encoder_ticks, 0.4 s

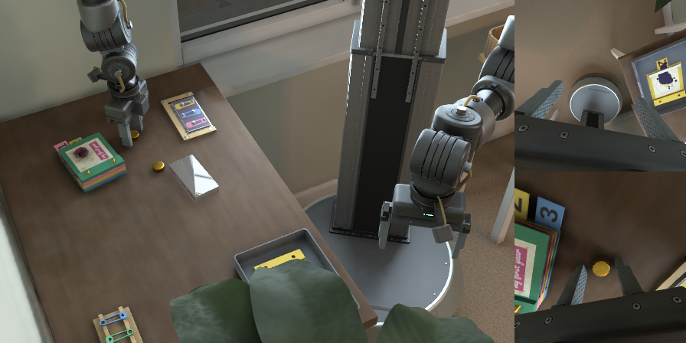R joints 40 68 -128 85 -4 -12 -157, 167 -566 15, 0 0 -100, -99 16 0, 44. L joints 21 -8 -26 83 10 -106 18, 509 64 179, 0 0 -100, 0 -100 0, 110. Torso joints 945. Base. Camera 1330 -50 1181, -68 -13 -72, -19 98 -1
2501,2824,593,3018,2002,1913,266,44,2292,1958,1748,2994,2163,842,2248,110,945,0,0,2048

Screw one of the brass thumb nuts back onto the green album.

2501,2825,593,3020,2002,1912,265,15,2292,1958,1748,2994,2163,842,2248,110,945,0,0,2048
